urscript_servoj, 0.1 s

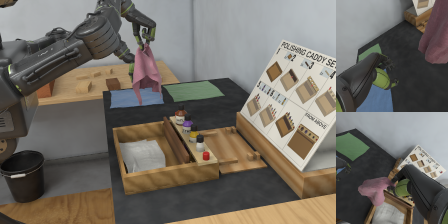R joints 112 2 -76 78 74 -95 73, 497 93 334, -1 7 -100, 100 4 -1, 0, tips 15 38 125, 17 52 126, 6 45 63, -10 43 56, -22 42 51. L joints 88 72 -85 113 -109 61 -130, 496 288 134, 0 -18 -98, -100 -1 0, 30, tips 15 -24 124, 24 -70 125, 7 -69 125, -10 -40 66, -21 -39 59. Torso joints 371. Base. Camera 332 -1124 591, 18 91 -39, 98 -21 -5
servoj([1.9542, 0.0388, -1.3266, 1.3545, 1.2958, -1.6594, 1.2702]) # right
rq_move(255) # right
set_thumb([0.015, 0.038, 0.125]) # right
set_index([0.017, 0.052, 0.126]) # right
set_middle([0.006, 0.045, 0.063]) # right
set_ring([-0.010, 0.043, 0.056]) # right
set_little([-0.022, 0.042, 0.051]) # right
servoj([1.5394, 1.2541, -1.4776, 1.9807, -1.9018, 1.0565, -2.2676]) # left
rq_move(175) # left
set_thumb([0.015, -0.024, 0.124]) # left
set_index([0.024, -0.070, 0.125]) # left
set_middle([0.007, -0.069, 0.125]) # left
set_ring([-0.010, -0.040, 0.066]) # left
set_little([-0.021, -0.039, 0.059]) # left
set_torso([0.371])
set_base([0.000, 0.000, 0.0000])

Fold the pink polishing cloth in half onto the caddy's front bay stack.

servoj([1.9541, -0.0104, -1.3307, 1.3027, 1.2829, -1.6497, 1.2687]) # right
set_thumb([0.016, 0.051, 0.121]) # right
set_index([0.019, 0.039, 0.121]) # right
set_ring([-0.011, 0.042, 0.056]) # right
servoj([1.5279, 1.2739, -1.4754, 1.9557, -1.8802, 1.0307, -2.3116]) # left
rq_move(174) # left
set_thumb([0.015, -0.025, 0.124]) # left
set_base([0.000, 0.000, -0.0001])
